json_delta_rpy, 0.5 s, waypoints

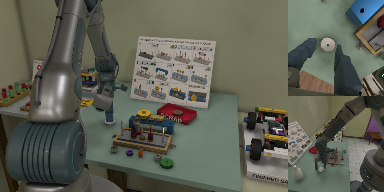R 574 -80 40, -2 0 -100, -100 -8 2, 54. Base. Camera -412 -162 579, 91 -6 -40, -7 -100 0

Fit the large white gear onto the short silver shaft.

{"arm": {"position": {"x": 3.9, "y": 0.9, "z": -26.6}, "rotation": {"roll": 0.1, "pitch": -0.1, "yaw": 0.1}}, "base": {"forward": 0.0, "left": -0.1, "turn_left": 0.0}}
